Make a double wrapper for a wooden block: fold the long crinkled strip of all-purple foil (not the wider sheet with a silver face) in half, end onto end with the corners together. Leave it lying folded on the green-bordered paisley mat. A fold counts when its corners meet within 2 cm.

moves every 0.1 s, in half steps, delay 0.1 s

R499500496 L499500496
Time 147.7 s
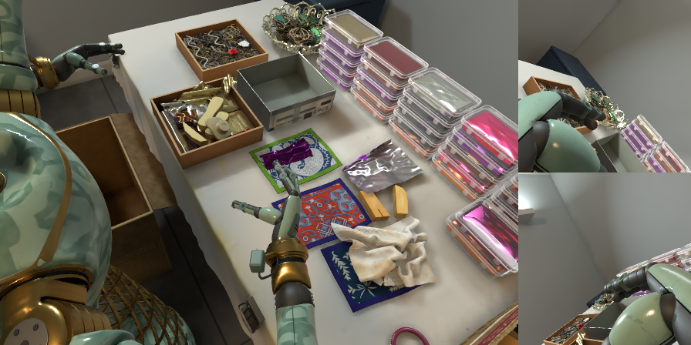C553 R505622334435515574570474567081t513490603i518589604m503590605e506590247 L426616410600500493493490401081t513510603i518411604m503411605e398567395

R500504498 L500504498
R498516498e501518504 L498516498e502516500
R498532498e500534502 L497530496e502532498
R499544496e501544504 L499542496e500542500
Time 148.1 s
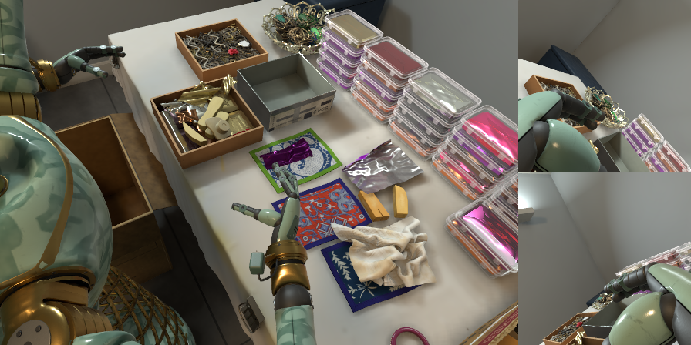C553 R505626334435515574570475567081t513490603i518589604m503590605e507593247 L426620410600500493493490401081t513510603i518411604m503411605e398571395

R499552496e503548508 L500552498e495550505
R498548498e503546506 L500548498e496546503
R498540498e501542504 L500540498e502540500
R499540496e500540502 L497540496e502540500
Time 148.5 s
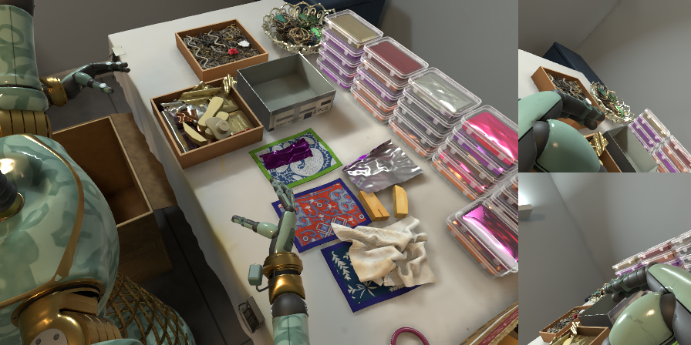C553 R505636334435515574570474567081t513490603i518589604m503590605e507603247 L426631411600500493493490401081t513510603i518411604m503411605e397581395

R499540496e500542502 L497540496e502540500
R500540498e500542502 L499538496e502540500
R500538498e501538504 L500536498e502536500
R500528498e500532500 L500528498e505530495
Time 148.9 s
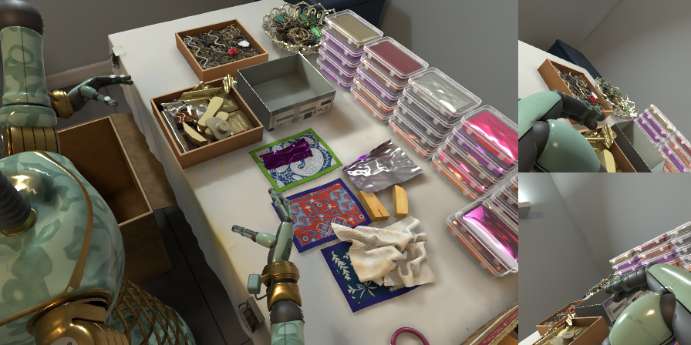C553 R505645334435515574570474567081t513490603i518589604m503590605e507612247 L426640410600500493493490401081t513510603i518411604m503411605e397590395

R498514498e498520498 L500514498e509516495
R497502496
hold
L497500496
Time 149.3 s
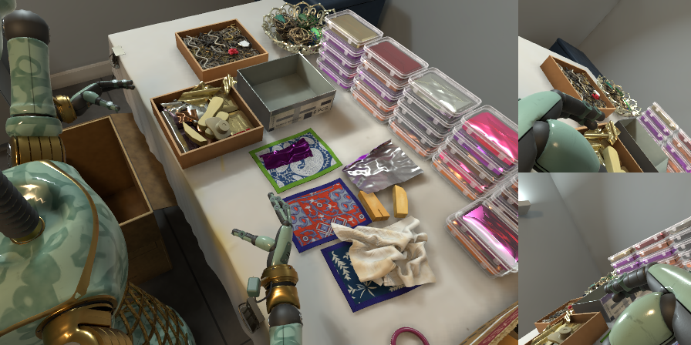C553 R505647334435515574570474567081t513490603i518589604m503590605e506615246 L426641411600500493493490401081t513510603i518411604m503411605e398592395

R500502498
hold
Rt509506502i500504498m500502500
Rt536527499i501513494m500509498
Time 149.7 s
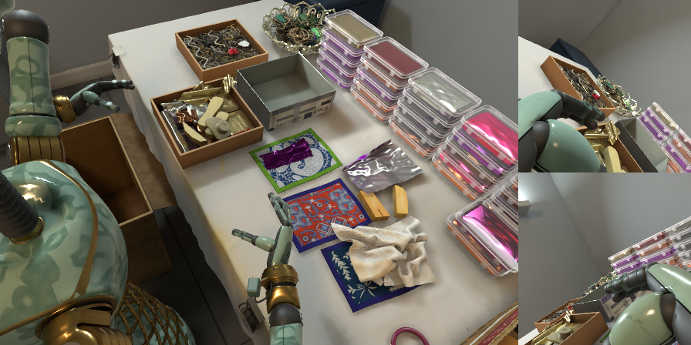C553 R505647334435515574570474567081t515491604i518590604m503590605e506615247 L426641410600500493493490401081t513510603i518411604m503411605e398592395

Rt550553486i503524485m500518495
Rt537571469i504526482m500528488
Rt500573460i504519483m500525486
Rt484549471m500517489
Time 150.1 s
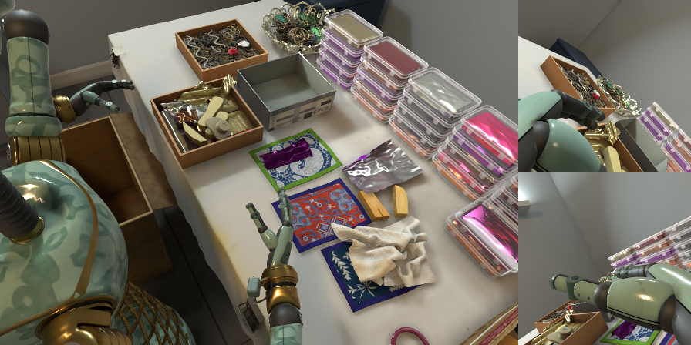C553 R505647334435515574570474567042t565562578i521615588m503618595e506615247 L426641410600500493493490401081t513510603i518411604m503411605e398592395

Ri501505494m500510491
Rt492508495
Rt495503499i500503496
Lm500503500
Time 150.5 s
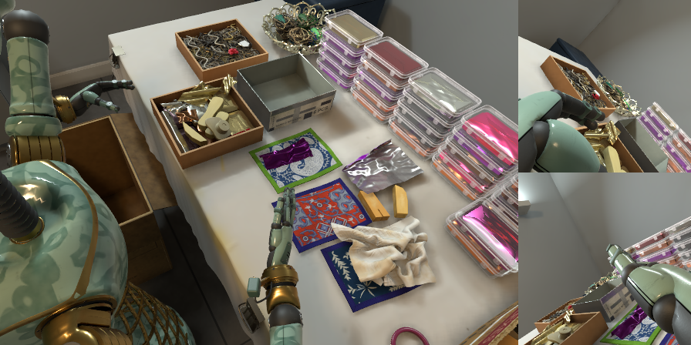C553 R505647334435515574570474567024t549586563i522618585m503628586e506615247 L426641410600500493493490401081t513510603i518411604m503411605e398593395

Rt498501500 Li498500500m500520498
Li496500500m500543483
Li496500500m501546463
Rt501500500 Li497500500m502528464
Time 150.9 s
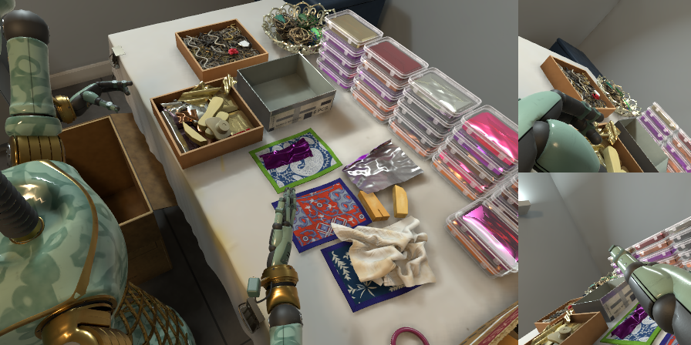C553 R505647334435515574570474567023t547587563i522618585m503628586e506615247 L426641410600500493493490401066t513510603i514411604m504453588e398593395

Lm501510478
Rt499500500
Rt498501500 Lm500501495
Rt497501500
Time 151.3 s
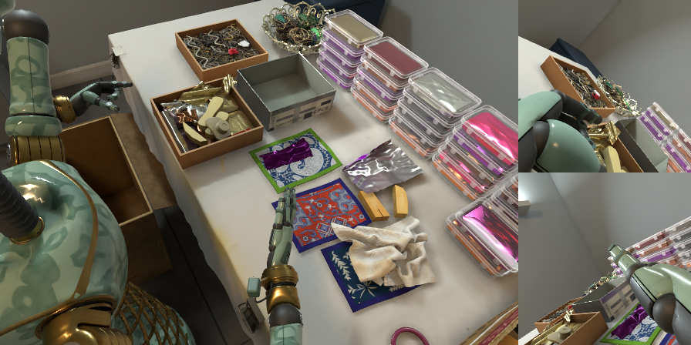C553 R505647334435515574570474567024t547587563i522618584m503628586e506615247 L426641410600500493493490401061t513510603i513411604m505463565e398593395

R496498499500498498500t496502500
R484492500499492492500t499500500
R470484502495484482500t501500500
R456478503494476473500t504499500
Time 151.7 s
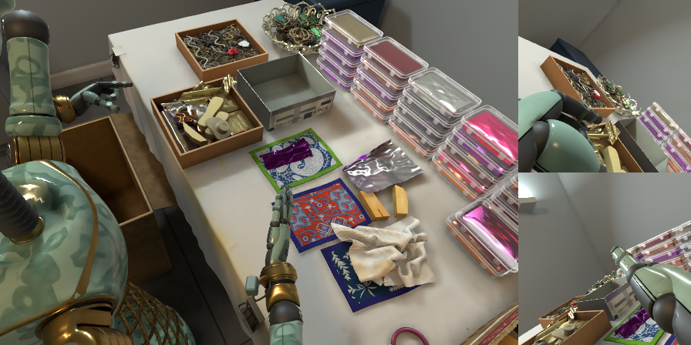C553 R502645335431521570564471572023t546587563i522618584m503628586e506612247 L426641410600500493493490401061t513511603i513411604m505463562e398593395

R443476500490470463500
R439478495487466453500t501500500
R441484487483464444500t499500500e479438509
R450490479480466436500e471436506
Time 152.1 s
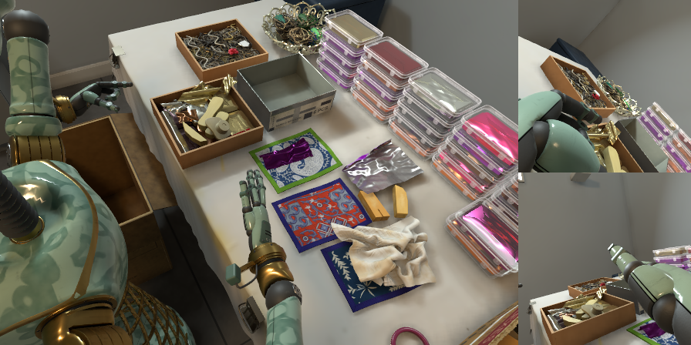C553 R489642333429552548531462587024t548587563i522618584m503628586e503600249 L426641411600500493493490401061t513511603i513411604m505463562e398593395

R464496473481470430500t500500499e464434503
R477498471483474428500t501500500e458436500
R493498469483478430500t498501500e451440499
R505498469486484433500t498501500e449448496
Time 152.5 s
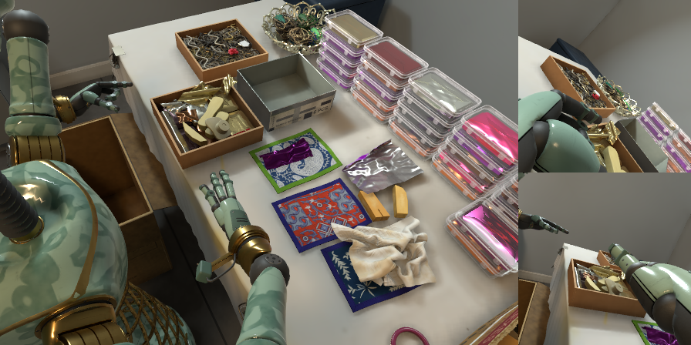C553 R485642327461588526494469595024t548587562i522619584m503628586e493586248 L426641410600500493493490401061t513511603i513411604m505463562e398593395

R512494474491488439500t499500500e452458493
R515490478492492449500e457468494
R513490482494494460500e465476495
R508494487498496474500
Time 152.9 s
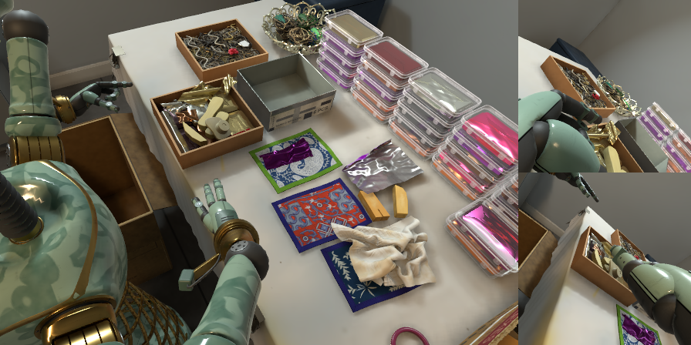C553 R489641322497598519477481595024t547587562i522619584m503628586e483579246 L426641410600500493493490401061t513511603i513411604m505463562e398592395

R505496493500498488500
hold
hold
hold
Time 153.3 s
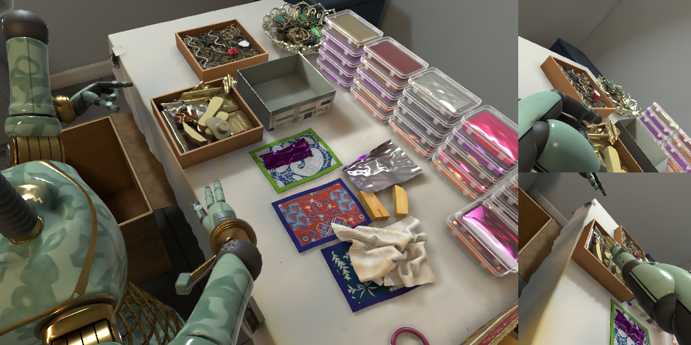C553 R490640322502598519475482595024t547587562i522619584m503628586e482578245 L426641410600500493493490401061t513511603i513411604m505463562e398592395

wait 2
R497500494i500501499
hold
Ri500502498
hold
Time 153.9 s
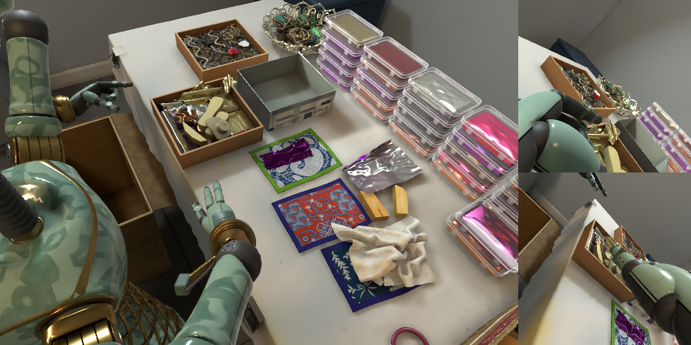C553 R490640321502598519475482595025t547587562i522620582m503628586e482578245 L426641410600500493493490401061t513511603i513411604m505463562e398592395

hold
Ri500501499
L500500498502500502500
L502500498507500503500
L506502499511500506500
L508502501516502510500
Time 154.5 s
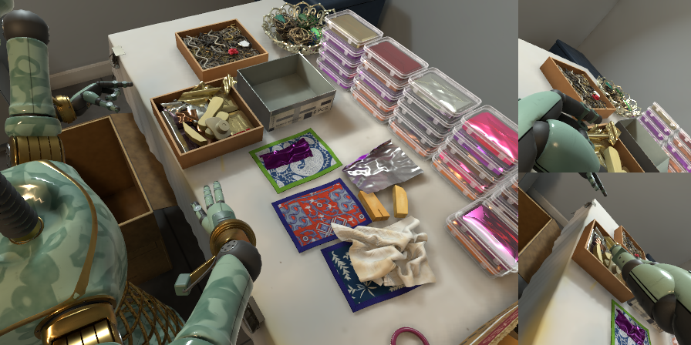C553 R490640321502598519475482595025t547587562i522621581m503628586e482578245 L426642411600502493493493400061t513511603i513411604m505463562e399592395

L510504500520502511500
L510506500522500515500
L512506502527500518500e500496498
L517506504531502520500e499494496
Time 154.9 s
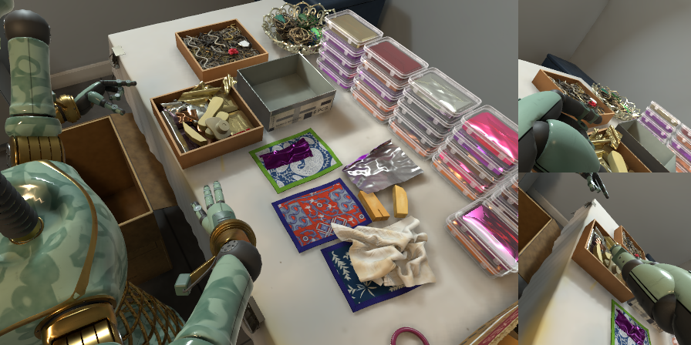C553 R490640321502598519475482595025t547587562i522621581m503628586e482578245 L429643411599513494493508401061t513511603i513411604m505463562e399592394

L517508506536502523500e502496498
L519508505540502524500e506496497
L521508507545502528500e506496497
L524508509547502529500e508494497
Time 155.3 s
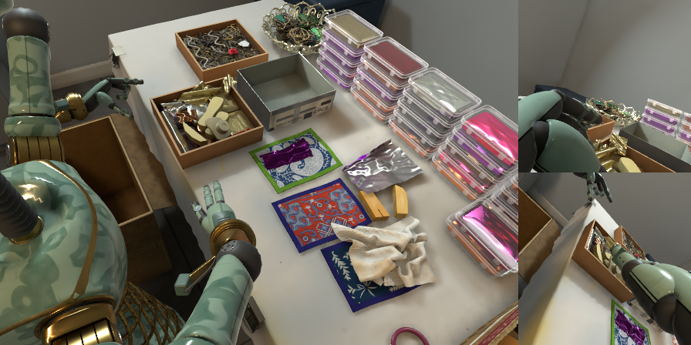C553 R490641321502598519475482595025t547587562i522621581m503628586e481578245 L433646413595532499487534407061t513511603i513411604m505463562e400591394

L524508511549502533500e508494497
L524508513552502535500e508494497
L524508513556502536500e508494497
L526508514558502538500e508496497
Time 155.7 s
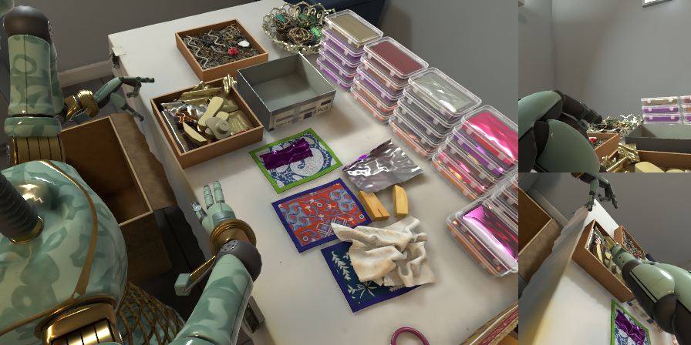C553 R490640321502598519475482595025t547587562i522621581m503628586e482578245 L438648417584553514473562426061t513511603i513411604m505463562e402589393

L528506514561502539500e509492495
L528502514563502541500e509490495
L529500516563502543500e509490495
L529498516565504545500e509490495
